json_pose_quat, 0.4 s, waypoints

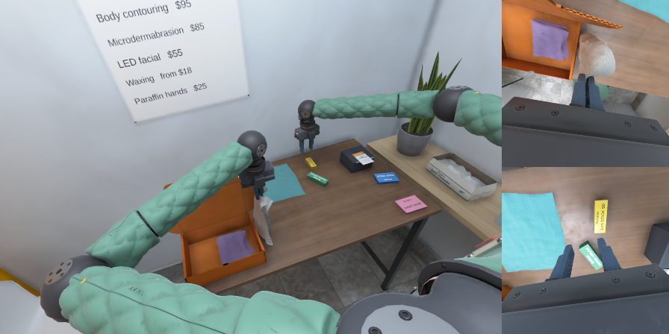R 924 -194 142, 0 0 -100, 4 -100 0, 42. L 641 178 258, -1 0 -100, -9 -100 0, 3. Base. Camera 100 354 856, 74 -22 -64, -38 -92 -12
{"right": {"position": [0.924, -0.194, 0.142], "rotation": [0.001, -1.000, -0.018, 0.000], "gripper": 0.042}, "left": {"position": [0.641, 0.178, 0.258], "rotation": [0.002, 0.999, -0.043, -0.003], "gripper": 0.003}, "base": [0.000, 0.000, 0.000]}

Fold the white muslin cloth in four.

{"right": {"rotation": [0.002, -1.000, -0.018, 0.000]}, "left": {"position": [0.654, 0.210, 0.243], "rotation": [0.000, 0.999, -0.041, -0.001], "gripper": 0.000}}
